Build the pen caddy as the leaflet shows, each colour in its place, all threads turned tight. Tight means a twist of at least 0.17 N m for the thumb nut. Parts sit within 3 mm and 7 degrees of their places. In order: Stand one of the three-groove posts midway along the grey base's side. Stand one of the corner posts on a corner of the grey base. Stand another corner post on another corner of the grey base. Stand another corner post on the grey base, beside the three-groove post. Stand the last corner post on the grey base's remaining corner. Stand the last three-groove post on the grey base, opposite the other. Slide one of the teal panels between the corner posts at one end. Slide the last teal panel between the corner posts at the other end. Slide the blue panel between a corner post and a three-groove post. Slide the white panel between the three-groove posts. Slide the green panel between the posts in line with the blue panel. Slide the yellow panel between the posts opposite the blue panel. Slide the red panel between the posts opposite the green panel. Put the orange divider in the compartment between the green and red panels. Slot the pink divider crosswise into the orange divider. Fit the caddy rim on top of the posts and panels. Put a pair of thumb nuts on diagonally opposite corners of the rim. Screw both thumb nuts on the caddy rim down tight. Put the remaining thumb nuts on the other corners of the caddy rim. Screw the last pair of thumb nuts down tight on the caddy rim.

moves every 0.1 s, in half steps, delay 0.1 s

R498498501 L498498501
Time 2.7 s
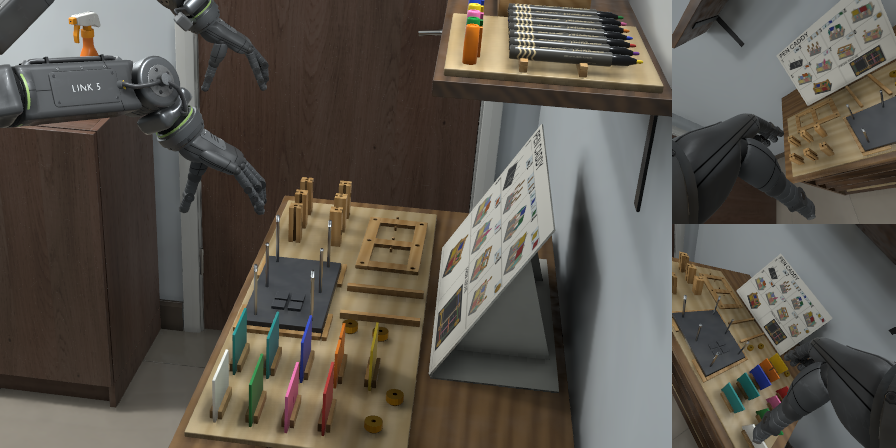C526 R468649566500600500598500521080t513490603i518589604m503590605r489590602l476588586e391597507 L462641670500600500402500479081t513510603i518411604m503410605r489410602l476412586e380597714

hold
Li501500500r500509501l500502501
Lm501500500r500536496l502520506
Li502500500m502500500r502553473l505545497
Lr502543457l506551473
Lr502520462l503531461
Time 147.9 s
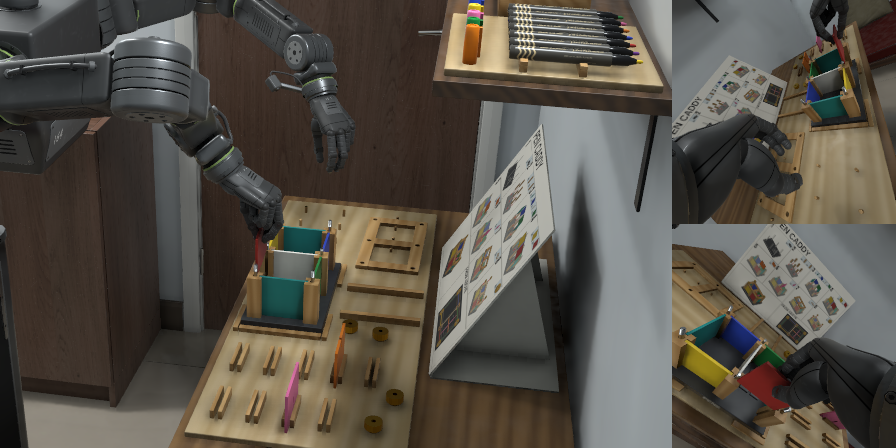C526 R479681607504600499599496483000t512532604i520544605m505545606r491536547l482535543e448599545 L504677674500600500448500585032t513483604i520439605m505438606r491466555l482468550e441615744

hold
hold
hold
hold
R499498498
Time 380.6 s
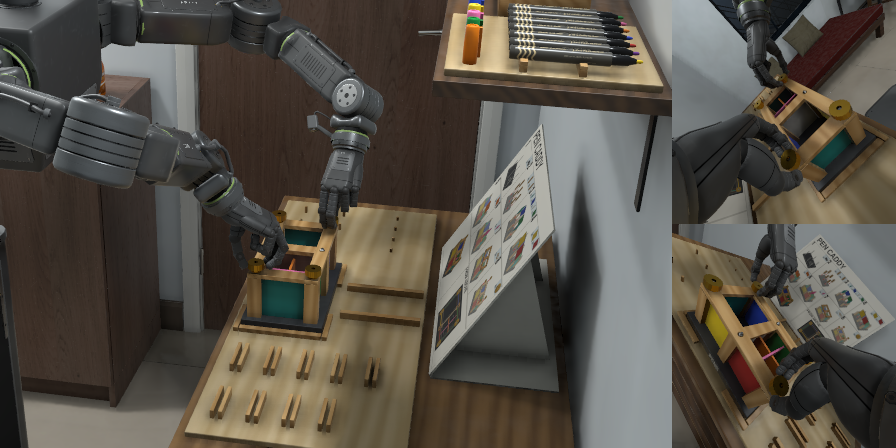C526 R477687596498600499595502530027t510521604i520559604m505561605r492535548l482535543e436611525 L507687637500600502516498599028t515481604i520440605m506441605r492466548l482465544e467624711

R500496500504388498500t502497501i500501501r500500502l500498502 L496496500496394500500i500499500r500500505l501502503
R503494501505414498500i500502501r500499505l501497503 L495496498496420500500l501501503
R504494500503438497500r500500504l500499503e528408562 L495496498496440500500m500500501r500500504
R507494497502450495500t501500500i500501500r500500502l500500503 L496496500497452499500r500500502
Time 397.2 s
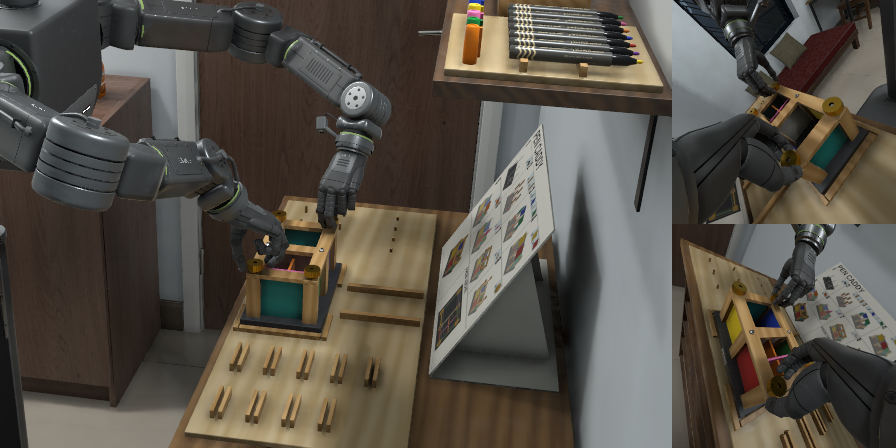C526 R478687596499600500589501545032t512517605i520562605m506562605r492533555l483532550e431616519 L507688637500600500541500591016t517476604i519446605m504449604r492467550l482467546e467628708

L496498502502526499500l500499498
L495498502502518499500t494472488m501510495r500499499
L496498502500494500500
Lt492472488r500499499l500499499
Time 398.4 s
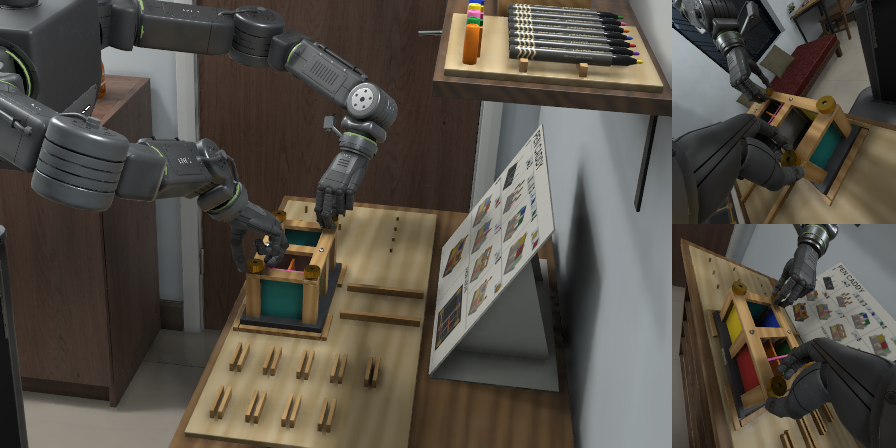C526 R478687596499600500589501545032t512517605i520562605m506562605r492533555l483532550e431616519 L507688637499600500550500586019t518478605i519444606m503448605r492465547l482465543e468629705

Lt499502500i499498500m500497500
Lt497506500i500495500m500493500r500501502l500501501
Lt496505500i501496500m501492500r500501505l500502505
Lt496503500l500501504
Lm501498501
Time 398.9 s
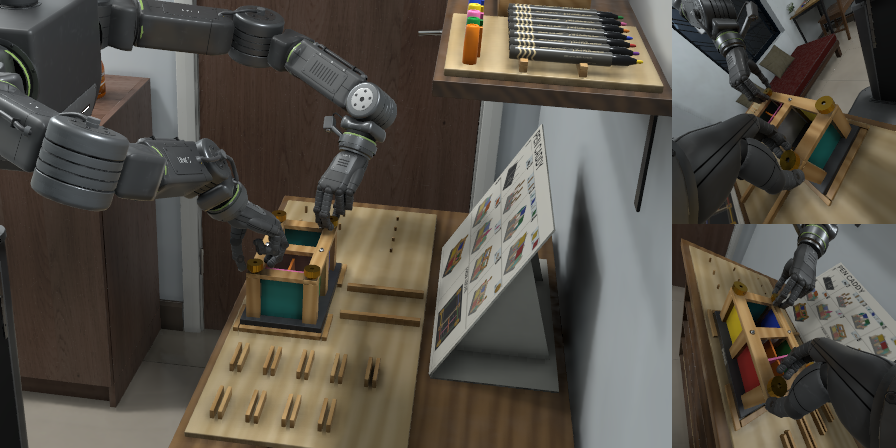C526 R477687596499600500589501545032t512517605i520562605m506562605r492533555l483532550e431616519 L507688637499600500551500586030t516482605i518439606m504441605r492466550l482466544e468629705

Li501500500r500500502l500500501
Lt499500500l500500501
L498498501500486500500m501500500r500500503l501501503
L496498502499456498500
L496498502501428497500e482482557
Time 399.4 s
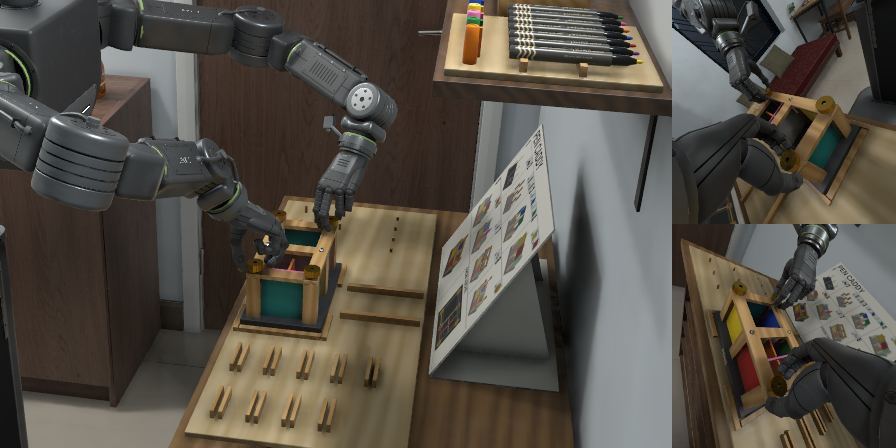C526 R478687596499600500589501545032t512517605i520562605m506562605r492533555l483532550e431616519 L507688637499600500549500587032t513483605i520438606m505438606r492466554l482467548e468629705

L495498502499410498500
L495496502497418499500
L496496500497444499500
L497496499498472501500
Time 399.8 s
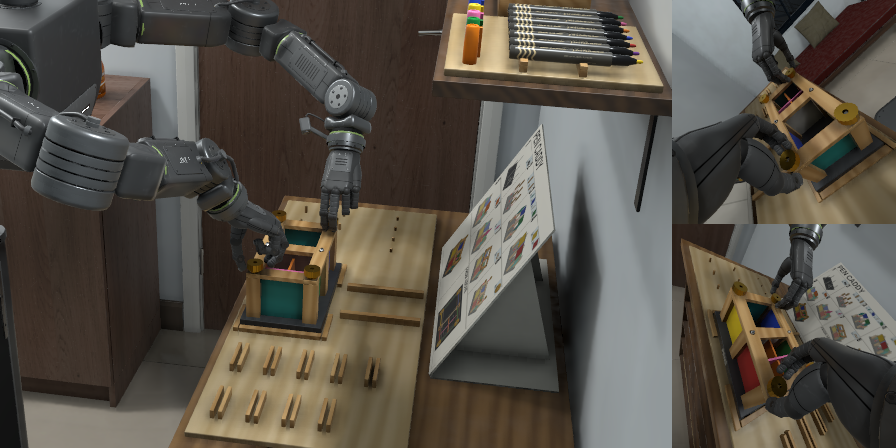C526 R477687596499600500589501545032t512517605i520562605m506562605r492533555l483532550e431616519 L507688637501600501508499600032t513483605i520438606m506438606r492466555l482467550e465626715

L497498499
hold
hold
Lt500497500i500504500m500503500
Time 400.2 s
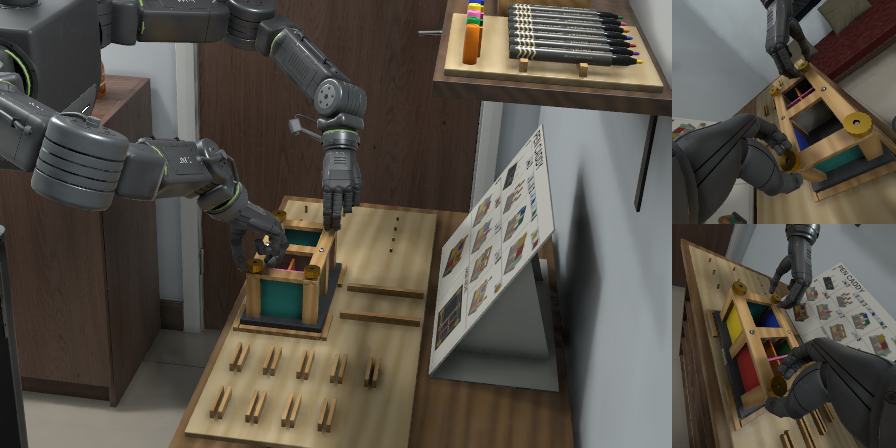C526 R478687596499600500589501545032t512517605i520562605m506562605r492533555l483532550e431616519 L506688637500600500496500600032t513483605i520438606m506438606r492466555l482467550e464624717

L497500499t500495500i500507500m500506500
Lt500495500i500507500
Lt500495500m500505500
Lt500496499i500504499m500502499
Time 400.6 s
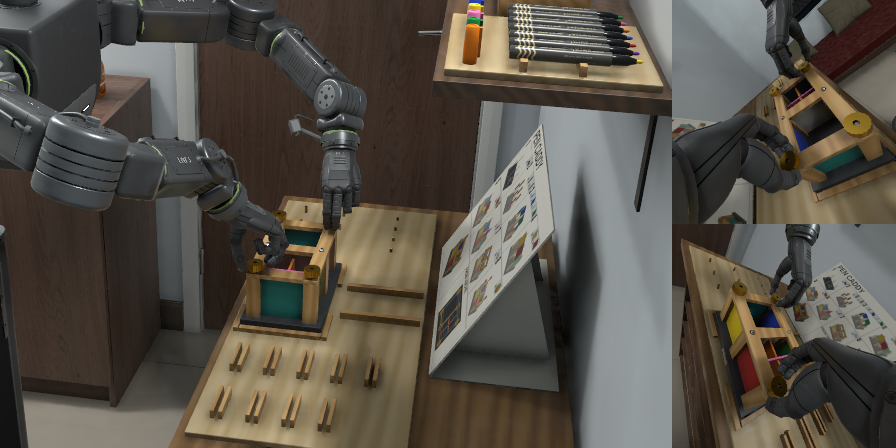C526 R477687596499600500589501545032t512517605i520562605m506562605r492533555l483532550e431616519 L506688637500600500496500600022t513479605i520444606m505444606r492466555l482467550e464624717

L498500501t501486496i499509497m499506497r500500498l500500499
Lt502477492i498513496m499510496l500500498
Lt502480493i498511496m500509496r500500497l501500498
Lt503477492i498513496m500510497l501500498
L497498499500510500500t504471488i497517494m500513495r500500498l501500498
L497498499500522500500t504470487m499514494r500500498l500500498
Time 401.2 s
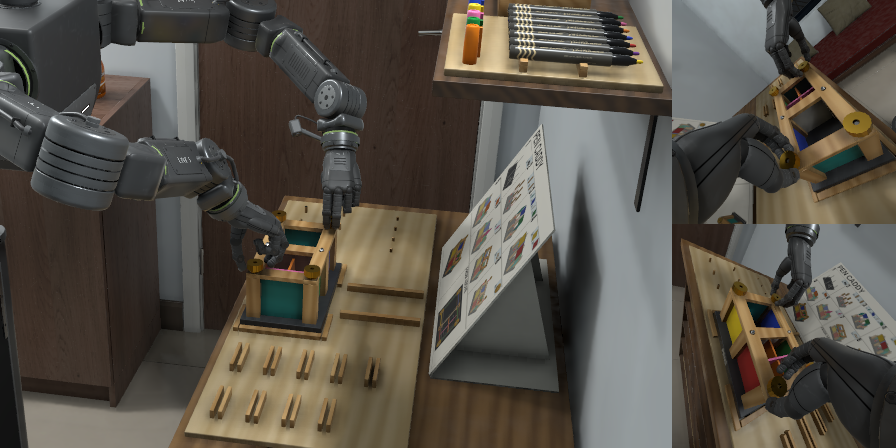C526 R477687596499600500589501545032t512517605i520562605m506562605r492533555l483532550e431616519 L506688637500600500496500600018t512477604i520446606m505446605r492466552l483467547e464625717

L498498501500530500500t504469486i497518493m499514493r500500498l500500498
L498498501500534500500r500500498l500500498
L498498501500534500500e511506475
L497498499500534500500t502470487m500513494r500500498l500499499
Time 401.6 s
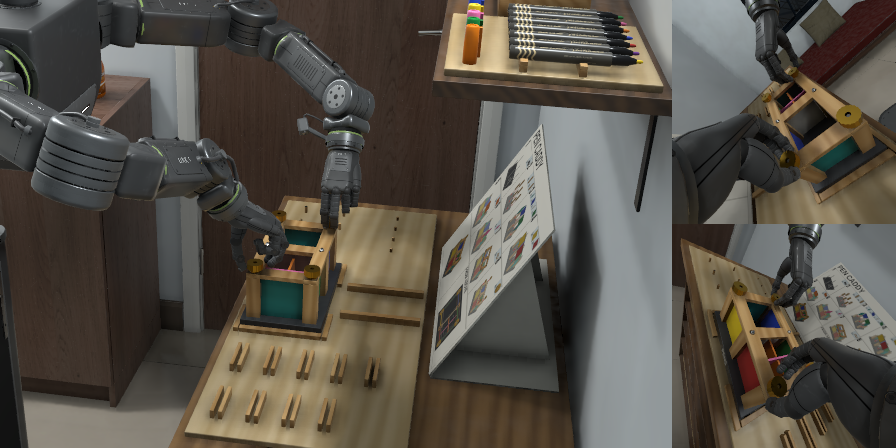C526 R478687596499600500589501545032t512517605i520562605m506562605r492533555l483532550e431616519 L506688637500600500513500599016t514476604i520447606m505447604r492466550l483467545e465627715

L496498500500534500500
L496498500500536500500t500471488i497517494m500511496r499499498l500499499
L496498502500536500500
L496498502500536500500t497472489m500510496l500499499
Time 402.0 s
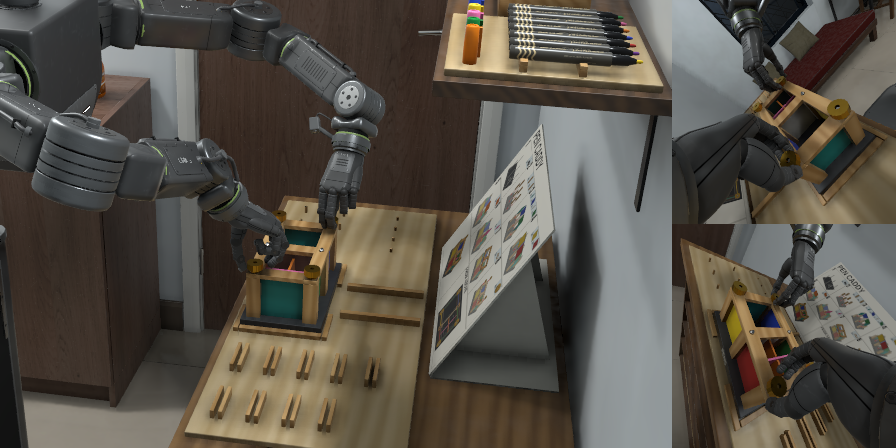C526 R478687596499600500589501545032t512517605i520562605m506562605r492533555l483532550e431616519 L507688637500600500532500595016t517476604i519446606m505448605r492465548l482466544e466627711

L496498500499528498500t496474490m500509496r500499499
L496498500500522500500t494476490i499517494
L495498502500516500500t493477491m500507497r500499499
L496498502500500500500t492477491i499516494
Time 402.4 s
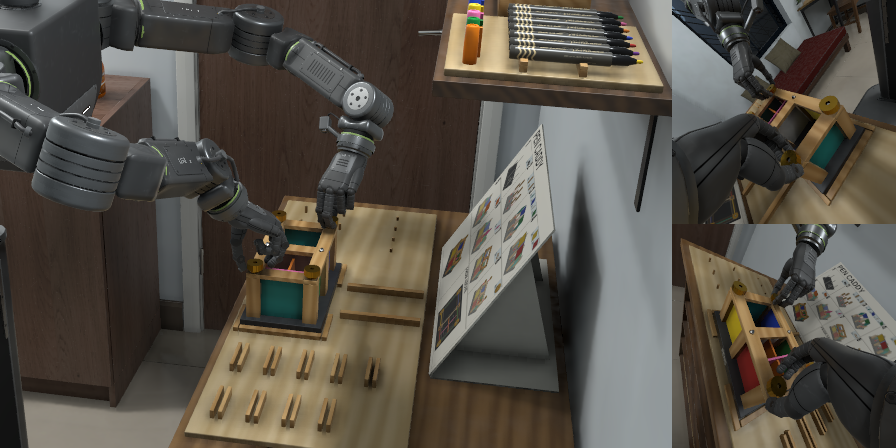C526 R478687596499600500589501545032t512517605i520562605m506562605r492533555l483532550e431616519 L507688637500600500545500589016t519476604i519446606m504449605r492465547l482465543e468629707

Lt491478491
hold
Lt490477491i498515495
hold
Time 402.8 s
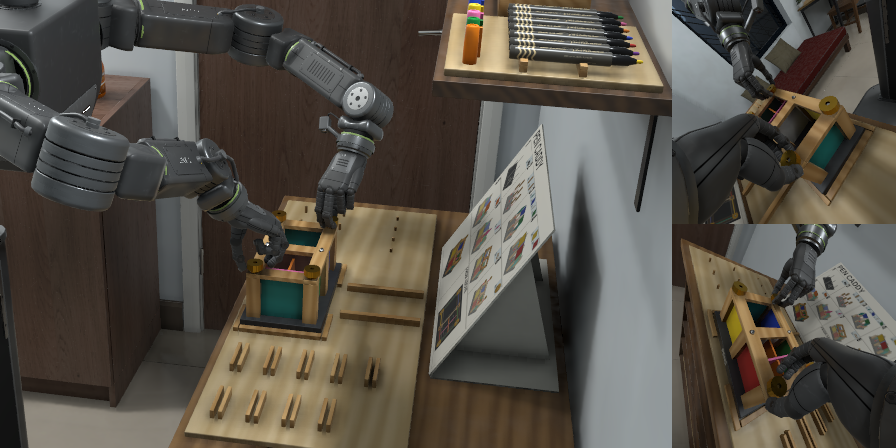C526 R478687596499600500589501545032t512517605i520562605m506562605r492533555l483532550e431616519 L507688637500600500545500589016t518476604i520446606m504449605r491464547l482465543e468629707

Lt492478492i498514495
Lt495489497i498507498m501503499
Lt501500500i499500500m500501500
Lt501501500i500499500m500499500
Lt500501500i500499500m500498500
Lt499501500i500498500m500497500
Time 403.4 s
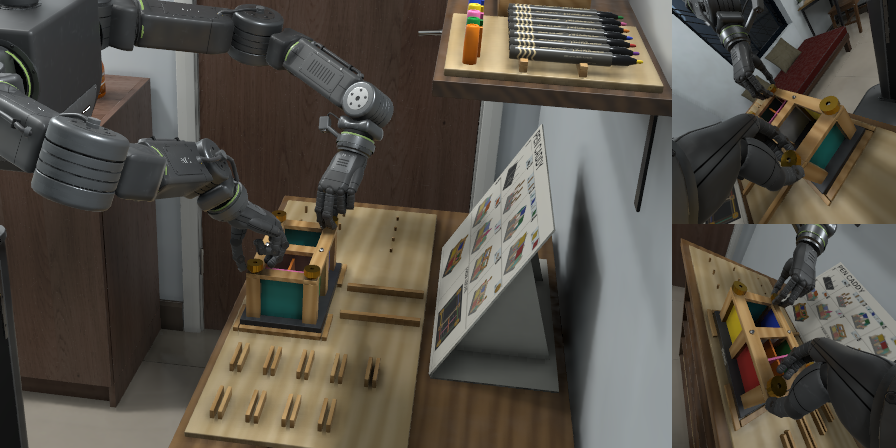C526 R478687596499600500589501545032t512517605i520562605m506562605r492533555l483532550e431616519 L507688637500600500544500590019t519478605i521444606m504448605r491464547l482465543e468629707

Lt499503500i500497500m500497500
Lt497507500i500494500m500492500r500502502l500501502
Lt496504500m501491500r500502505l500501504
Lt496502500i499497499m501495500r500501504l500502504
Lt497500500l500500502
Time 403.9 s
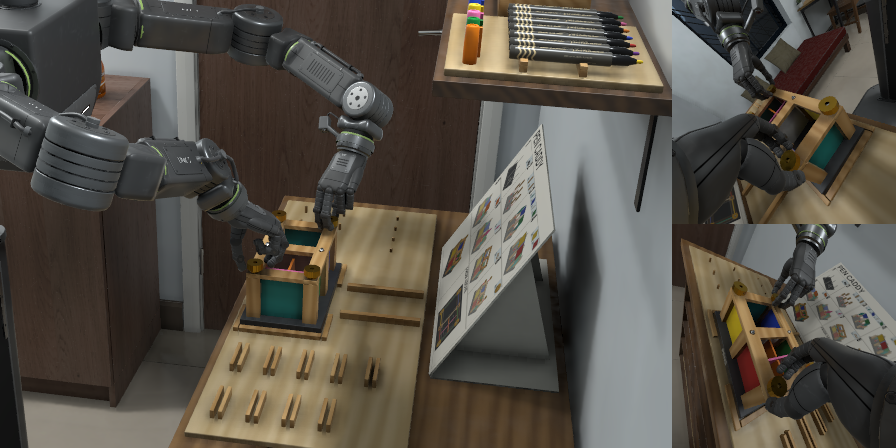C526 R477687596499600500589501545032t512517605i520562605m506562605r492533555l483532550e431616519 L507688637500600500545500589031t516483605i521439606m504440605r492466549l482466545e467629707

Lr500500502l501501502
Ll501501502
Lr500500502
Lr500500502l500500501
hold
Lr500500502l500499501
Rt500504500i500497500m500497500
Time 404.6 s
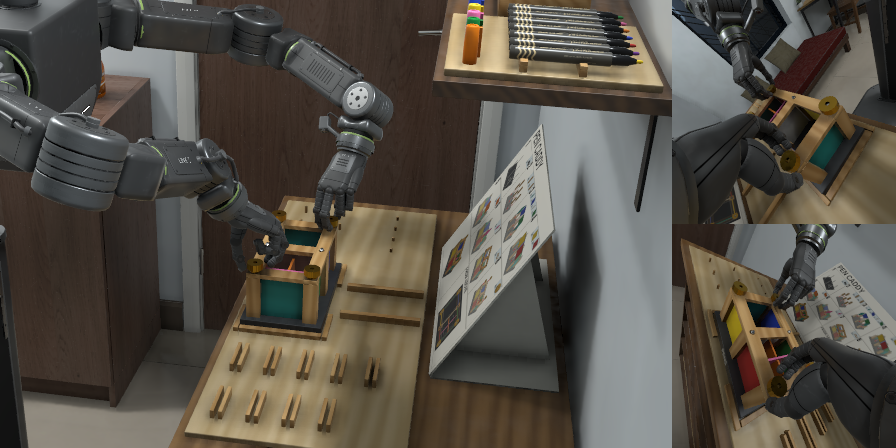C526 R478687596499600500589501545032t512517605i520562605m506562605r492533555l483532550e431616519 L507688637500600500545500589033t513483605i520438605m505438605r492466555l482468549e468629707

R496500500t500506500i500495500m500495500
R496502500t500506500m500495500
Rt500505500i500495500m500495500
R498502501500502500500t500505499i500499500m500499500
R498500501500512500500t501514496i499495499m500495498r500501498l500501499
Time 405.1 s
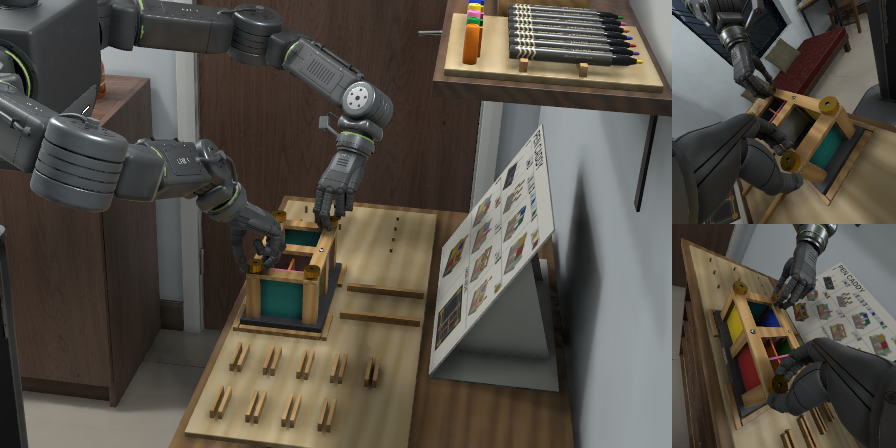C526 R477688596499600500589501545022t513522605i520556605m505556605r492533555l483532550e431616519 L507688637500600500545500589033t513483605i520438605m505438605r492466555l482467550e468629707

R498500501500522500500t503525490i499489496m499490495r500500497l500500498
R498498501500530500500t504530486i498486495m499487494
R499498503500534500500r500500498l500500498
R501498502499536498500t505530487i498485495m500486494r500500498l501500498
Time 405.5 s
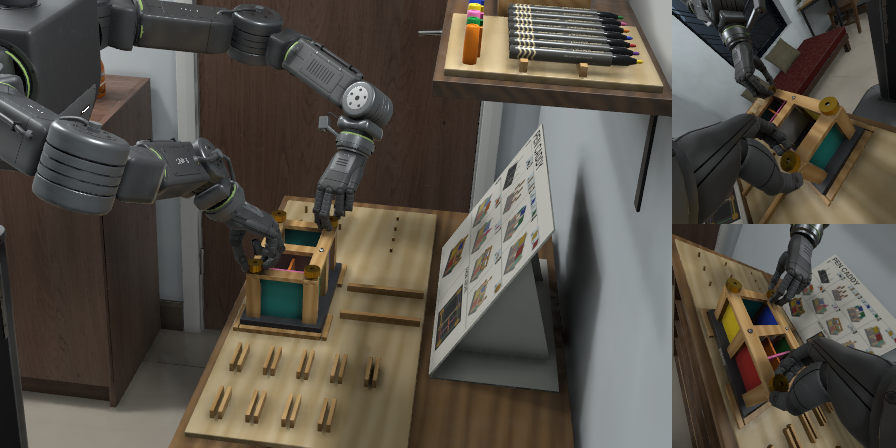C526 R477688596499600500593501536017t512525604i520555605m505555604r492533553l482533548e432617520 L506688637500600500545500589033t513483605i520438605m505438605r492466556l482467550e468629707

R500498500499536498500r500500498
R500498500499536498500t508530487r500500498l501500498
R500498500500534500500t509530486r500500498l500500498e518506516
R500498500500528500500
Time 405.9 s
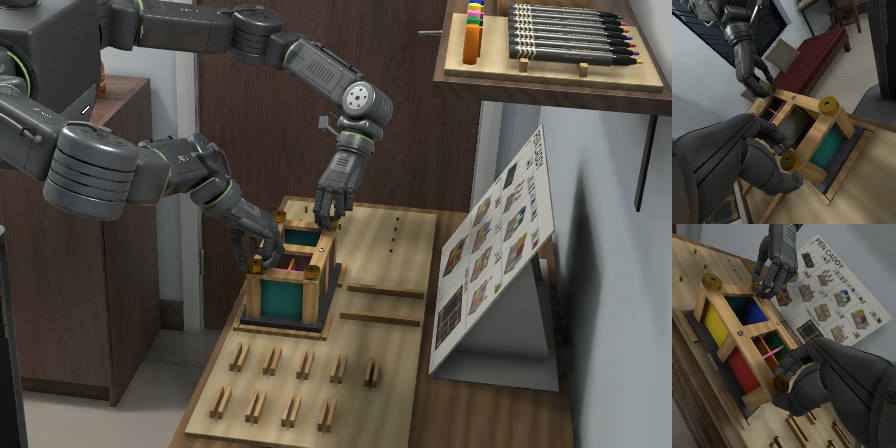C526 R477688596499600500598501518016t508525604i521554605m506555604r492533551l483533546e434620522 L507688637500600500545500589033t513483605i520438605m505438605r492466556l482467550e468629707

R500498500500522500500t511531486m498485494r500501498l500500498
R500498500500516500500
R498498501500514500500
R498498501500512500500t513530486r499501499l500501499
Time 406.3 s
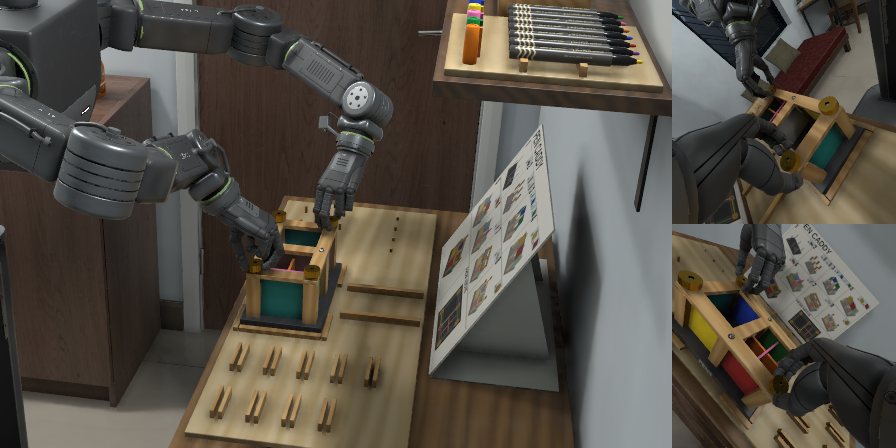C526 R477688596499600500600501504016t507525604i521553605m506555605r492534548l483533544e436621524 L506688637500600500545500589033t513483605i520438605m505438605r492466555l482467550e468629707

R498498501500512500500
R498498501500512500500t514529487i497487495m499488494e509496511
R498498501500512500500
R499498503500512500500t515528488m499488495r500501499l500501500e514488516
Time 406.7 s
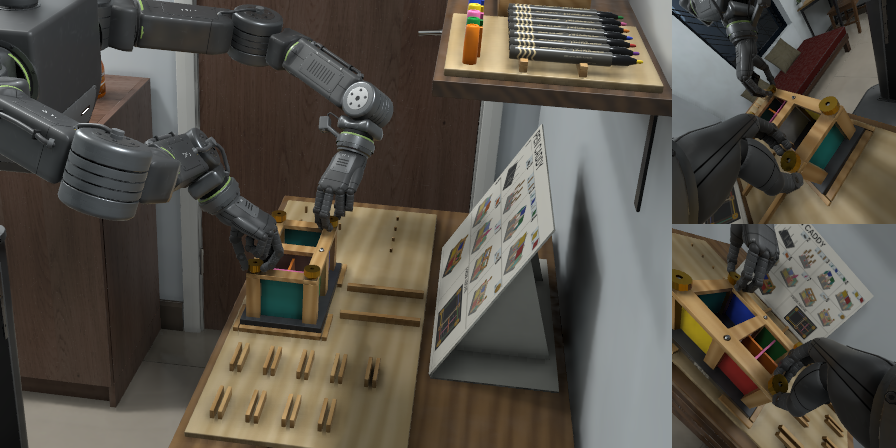C526 R477688596499600500600501497015t508525604i521553605m506554604r491535548l482534543e437621525 L507688637500600500545500589033t513483605i520438605m505438605r492466556l482467550e468629707

R499498503500512500500
R499498503500512500500e513488514
R499498503500514500500t515528487
R499498503500514500500e514490516
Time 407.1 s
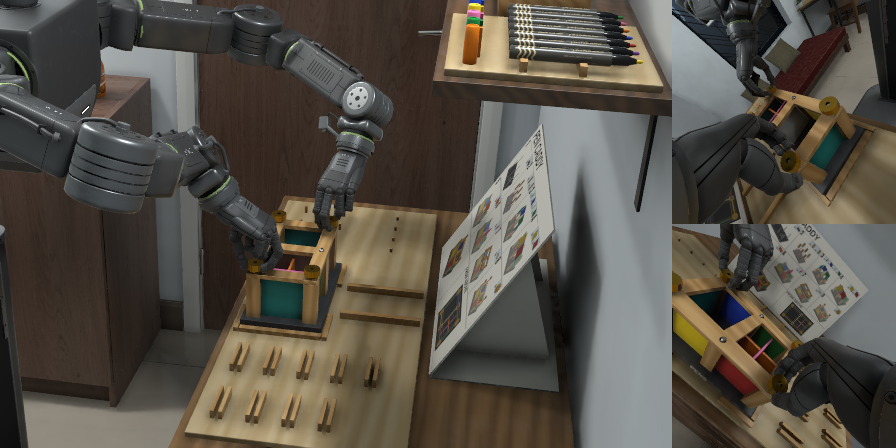C526 R477688596499600501600501491016t509525604i521553605m506554604r492536547l482535543e439619527 L506688637500600500545500589033t513483605i520438605m505438605r492466556l482467550e468629707

R499498503500514500500
R498498501500500500500
Rt516528487m499489495
hold
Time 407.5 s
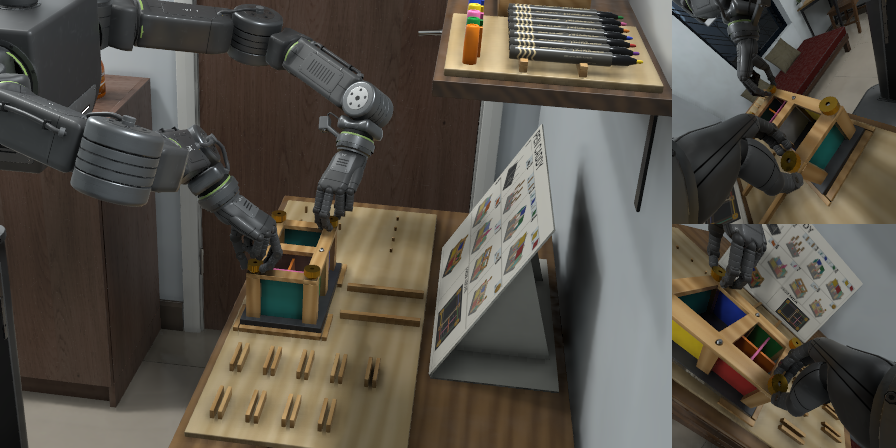C526 R477688595499600501599501485016t509525604i521554605m506554604r492536547l482535543e440618528 L507688637500600500545500589033t513483605i520438605m505438605r492466556l482467550e468629707

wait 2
Rt512526489m499491496
Rt506512496i498494498m500496498
Rt500499500i500501500m500501500
hold
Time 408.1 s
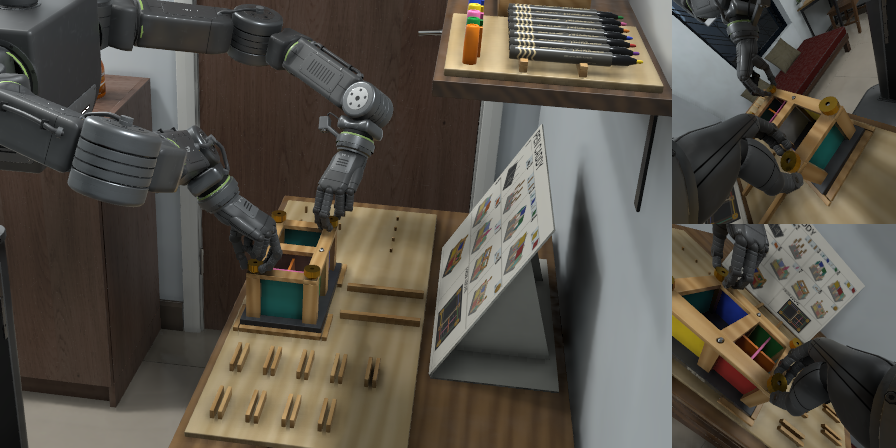C526 R477688595499600501599501488016t511525604i521555605m505553604r492536547l482535543e440618528 L507688637500600500545500589033t513483605i520438605m505438605r492466556l482467550e468629707

Rt501499500i500502500m500502500
Rt502499500i500502500m500502500
Rt502497500i500504500m500504500
Rt502493500i500505500m500506500r500500503l500500502
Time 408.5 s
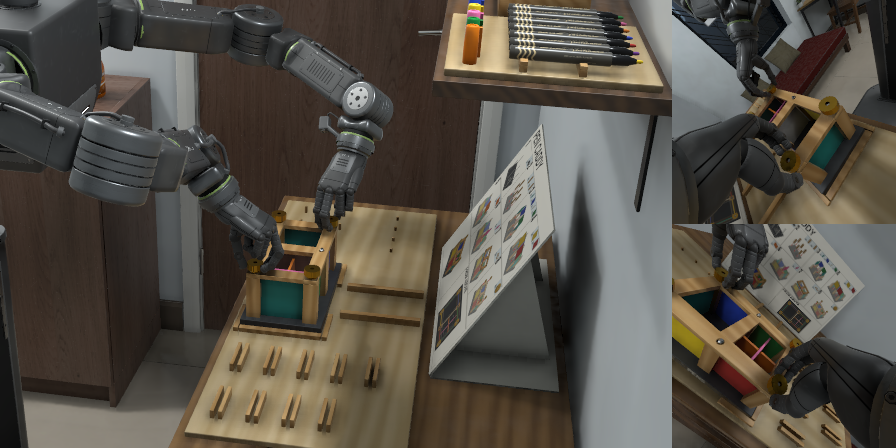C526 R477688596499600501599501487022t510522604i521557605m505556604r492536547l482535543e440618528 L507688637500600500545500589033t513483605i520438605m505438605r492466556l482467550e468629707

R498500501t502494500i499503500m500505501r500499503l500499503
R498500501t501497500r500498506l500498505
Rt501500500r500500503
Rr500500503l500500502
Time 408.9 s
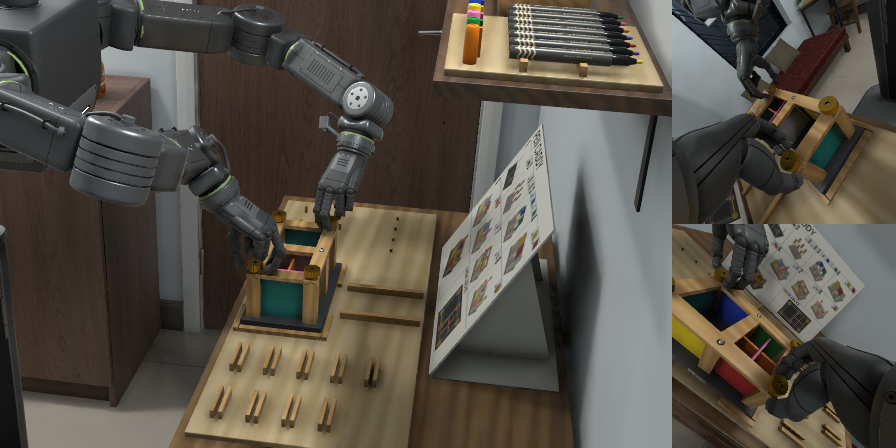C526 R477688596499600501599501487032t512516604i521561605m505561605r492534552l482533547e440618528 L507688637500600500545500589033t513483605i520438605m505438605r492466556l482467550e468629707

Rl501500501
Rr500500502l501500501
Rl500500501
Rl500500501
Rr500499501l500500501
R497492499 L496492502
R499474494e496476495 L498472505e504498498
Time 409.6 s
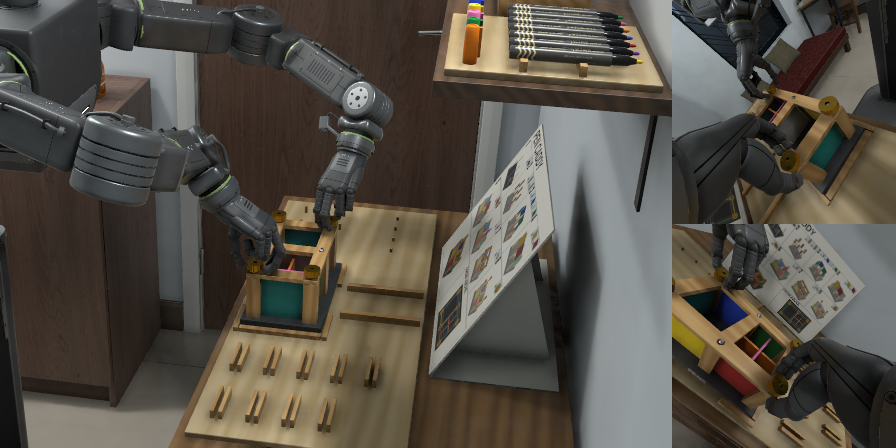C526 R477688596499600501599501487032t513517604i520561605m505561605r492534555l482533550e440618528 L507688637500600500545500589033t513483605i520438605m505438605r492466555l482467550e468629707

R502458484500494500500e484454485 L496454515500494500500e496478520
R508454464500478500500 L494452536500472500500
R512460440500460500500 L491460559500450500500
R518472419500444500500 L490472579500434500500
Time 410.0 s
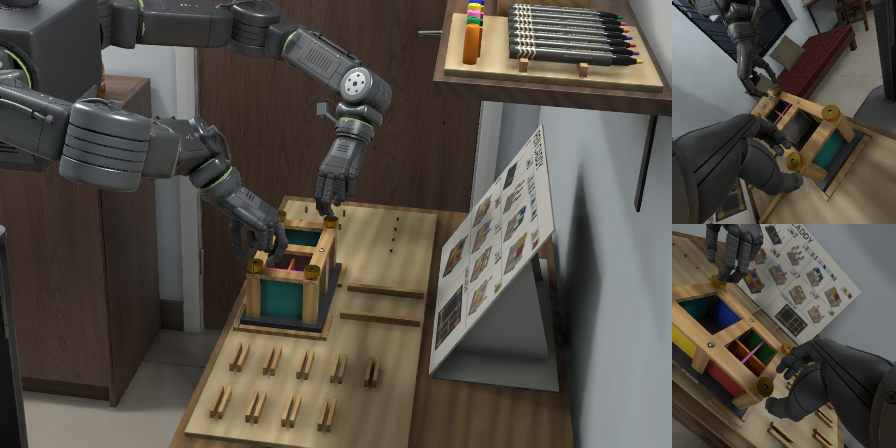C526 R478682592499600501600501494032t513517604i520561605m505561605r492534555l482533550e437613525 L506682640500600500537500593033t513483605i520438605m505438605r492466556l482467550e467626711

R522480404499434498500 L489482593500426500500
R525486396499430498500 L489488597500424500500e431476604
R526488394501430497500e407498445 L490490599498422501500e429474596
R525488396501432497500e422510459 L490490599498422501500
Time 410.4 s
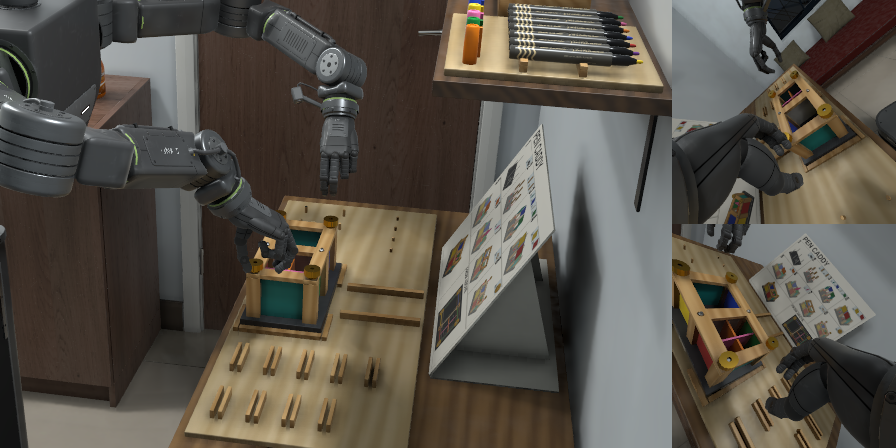C526 R482679577498600500595502530032t513517604i520561605m505561605r492534555l482533550e421609513 L505679655501600500497500600033t513483605i520438605m505438605r492466556l482467550e457622728

R526488403502438495500e440516470 L491492596498424501500
R524488417500446496500 L490492586498432501500
R517490435500458496500 L493492567500446500500
R509494461501472497500 L495494542500466500500
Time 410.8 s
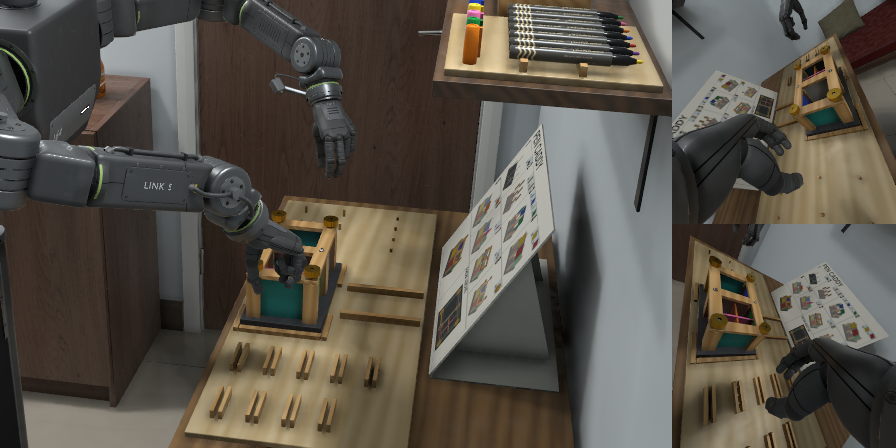C526 R486678561499600500580501560032t513517604i520561605m505561605r492534555l482533550e410611507 L504678670501600500457500590033t513483605i520438605m505438605r492466556l482467550e444619742

hold
hold
hold
R498500501
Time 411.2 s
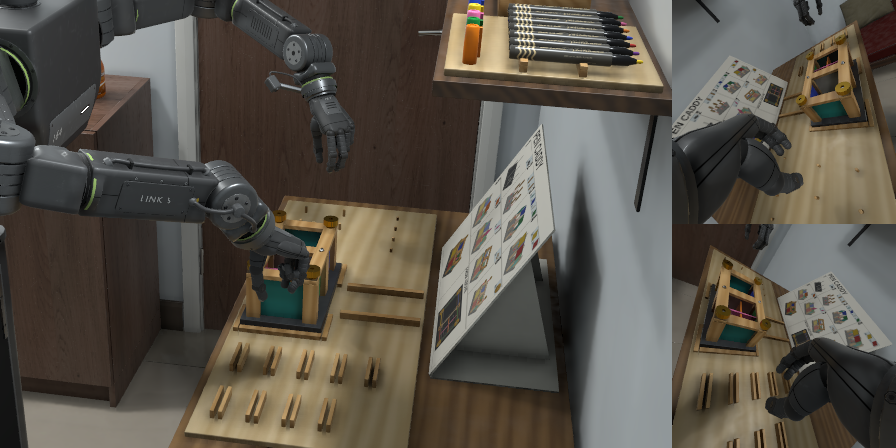C526 R487677558500600501575500567032t513517604i520561605m505561605r492534555l482533550e409612506 L504677674501600500447500585033t513483605i520438605m505438605r492466556l482467550e440618745

hold
hold
hold
hold
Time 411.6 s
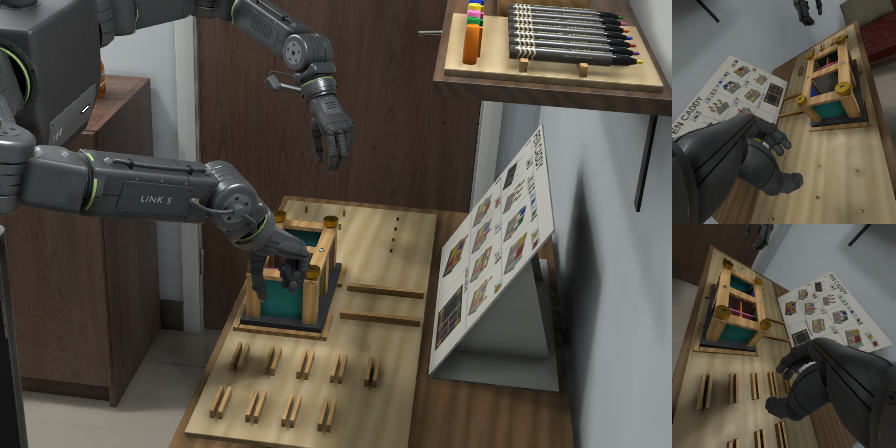C526 R487677558500600500574500567032t513517604i520561605m505561605r492534555l482533550e409612506 L504677674500600500447500585033t513483605i520438605m505438605r492466556l482467550e440618745

hold
hold
hold
hold
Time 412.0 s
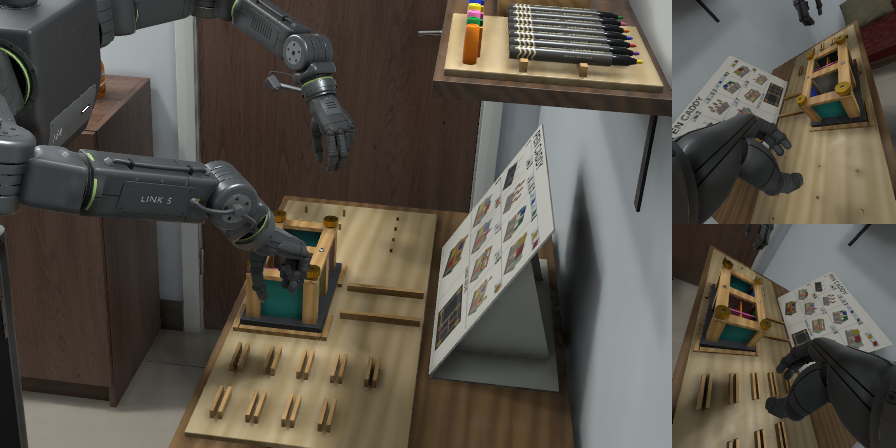C526 R487677558500600500574500567032t513517604i520561605m505561605r492534555l482533550e409612506 L504677674500600500447500585033t513483605i520438605m505438605r492466556l482467550e440618745

done
